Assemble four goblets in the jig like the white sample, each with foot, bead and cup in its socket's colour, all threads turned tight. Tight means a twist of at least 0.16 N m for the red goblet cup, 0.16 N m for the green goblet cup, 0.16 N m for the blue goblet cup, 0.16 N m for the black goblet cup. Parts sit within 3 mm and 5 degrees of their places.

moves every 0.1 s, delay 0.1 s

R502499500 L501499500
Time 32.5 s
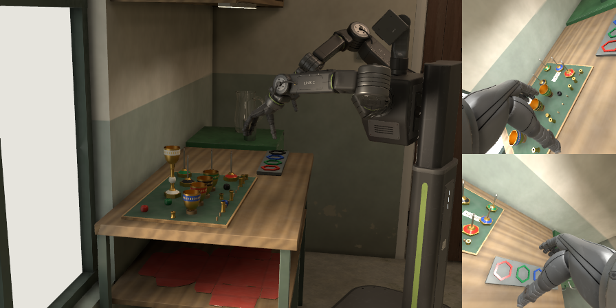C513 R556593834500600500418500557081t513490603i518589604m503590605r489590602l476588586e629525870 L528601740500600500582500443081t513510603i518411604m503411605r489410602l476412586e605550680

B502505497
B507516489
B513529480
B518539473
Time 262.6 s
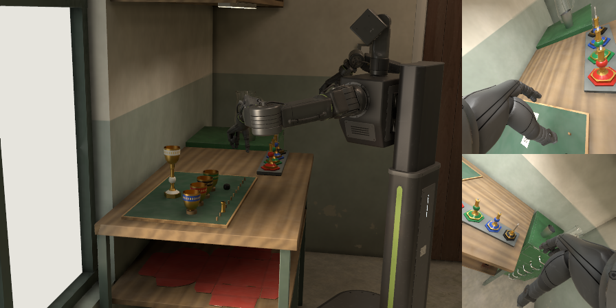C513 R614593909500600500410500543081t513490603i518589604m503590605r489590602l476588586e706569888 L511627799509599506559500419068t513500605i519421607m505420605r491466556l482468550e531581702

L459510442496485504500i500497498
L459510443496485504500t500496501i500494499m500502500r500500499
L461510444496486504500t500501500m500500499
L464510449497488504500t500501500i500498499m500499500
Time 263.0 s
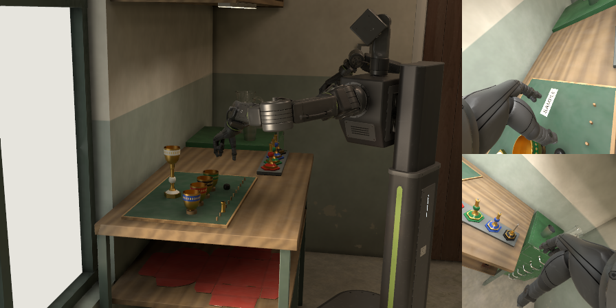C513 R614593909500600500410500543081t513490603i518589604m503590605r489590602l476588586e706569888 L497630781504600504571500430067t513500605i520420607m505421605r492466556l482468550e538576693

L469510456497491503500i500501499m500499500
L476510466498494502500i500503499
L483509475t500501500
L490506484t500495500i500500501m500503500
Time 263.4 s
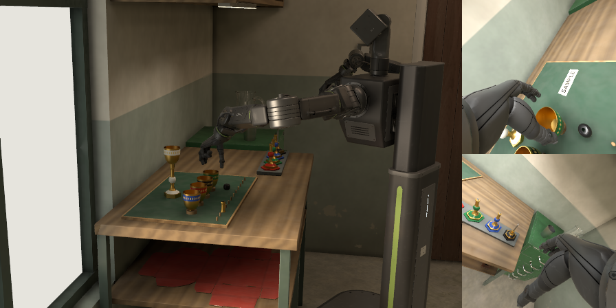C513 R614593909500600500410500543081t513490603i518589604m503590605r489590602l476588586e706569888 L486634766500600501578500438069t513501605i520419605m505420605r492466555l482468550e542573688

Lt500500499i500501500m500501500
Lt500501500m500499500
Lt500503500
Lm500499500
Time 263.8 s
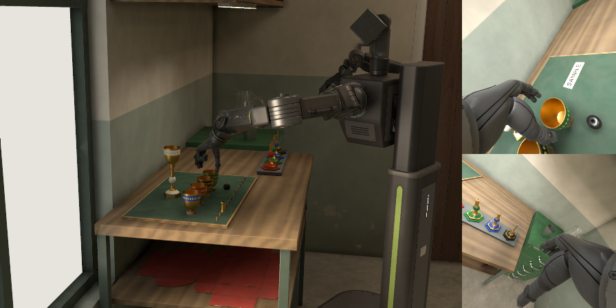C513 R614593909500600500410500543081t513490603i518589604m503590605r489590602l476588586e706569888 L483635762500600500579500439067t513500605i520421605m505421605r492466555l482468550e543573688

hold
hold
hold
L501499501
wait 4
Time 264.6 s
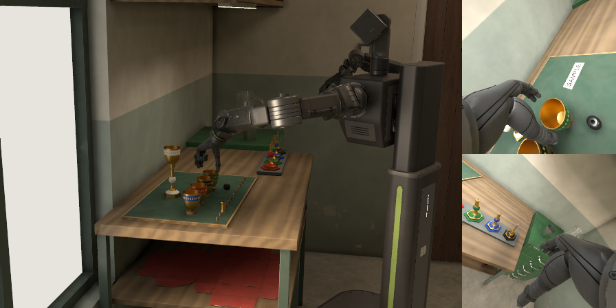C513 R614593909500600500410500543081t513490603i518589604m503590605r489590602l476588586e706569888 L484635763500600500579500439068t513501605i520420605m505420605r492466555l482468550e543573688

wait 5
L504505503
L506510506
L507514507
L506515505t500498500i500502500m500502500
L504512502t500496500i500503500
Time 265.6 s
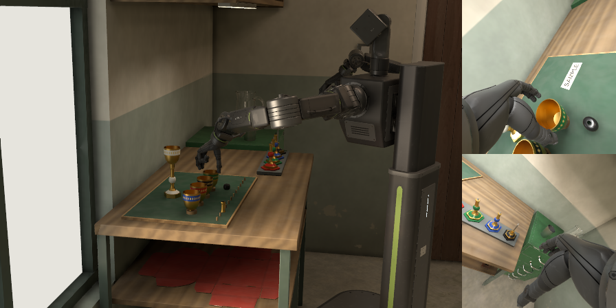C513 R614593909500600500410500543081t513490603i518589604m503590605r489590602l476588586e706569888 L485638764500600500579500439068t513501605i520420605m505420605r492466555l482468550e542574688

L502508501t500499500i500502500
L501504500t500496500i500503500m500503500
Lt500501500i500499500m500501500
Lt500501500i500499500
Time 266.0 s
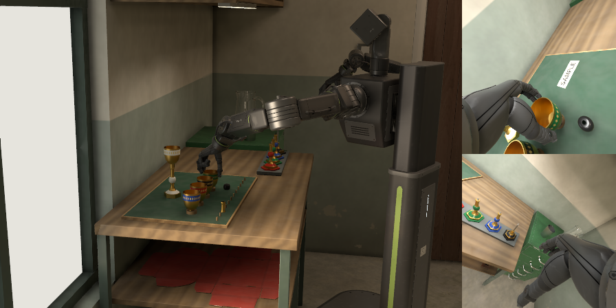C513 R614593909500600500410500543081t513490603i518589604m503590605r489590602l476588586e706569888 L485641765500600500579500439063t513498605i520423605m505423605r492466555l482468550e541575689

Lt500498500i500504500m500503500
Lt500496500i500506500m500505500
Li500506500m500505500
Lt500496500i500504500m500505500
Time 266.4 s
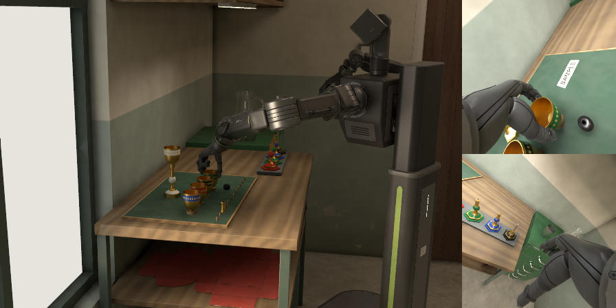C513 R614593909500600500410500543081t513490603i518589604m503590605r489590602l476588586e706569888 L485641765500600500579500439058t513496605i520427605m505426605r492466555l482468550e541575689

Lt500496500i500503500
Lt500496500
Li500502500m500502500
Lt500488499i500507500m500507499r500500498l501499499
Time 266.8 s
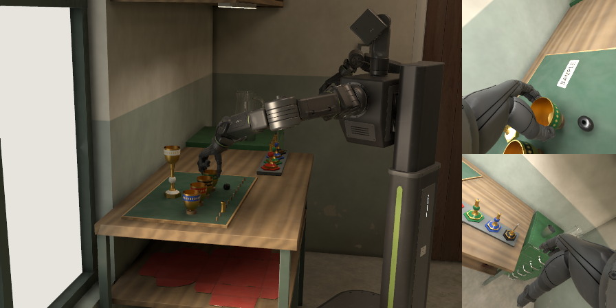C513 R614593909500600500410500543081t513490603i518589604m503590605r489590602l476588586e706569888 L485641765500600500579500439048t513492605i520432605m505431605r492466555l482467549e541575689

Lt501480498i499510499m500511498l501499498
Lt501482498m500509498r500500497
Lt501484498l500500498
Lt501489499i500506500m500506499r500500498l500500498
Lt500492499i500505499m500505499r500500498
Lt500494500i500504500m500504500r500500498l500499498
Lt500495500i500503500m500503500r500499498
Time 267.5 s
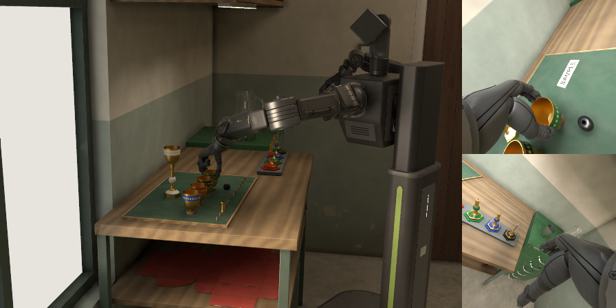C513 R614593909500600500410500543081t513490603i518589604m503590605r489590602l476588586e706569888 L485641765500600500579500439047t513492605i520433605m505432605r492466551l482466546e541575689

L501495500t500496500i500502500m500502500r500499499
L501486499t500496500r500499501l500500501
L502475502r500500502
L505465506t501495500
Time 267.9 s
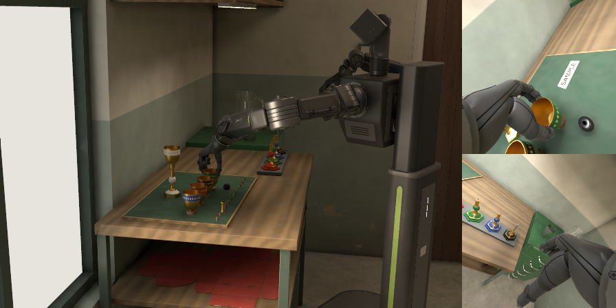C513 R614593909500600500410500543081t513490603i518589604m503590605r489590602l476588586e706569888 L485639765500600500579500439048t513493605i520433605m505432606r492465550l482466545e541574689

L511460517500503500500t501493500m500503499
L519461530500507500500i499503500
L526467543500512500500r500499499
L532476552500516500500
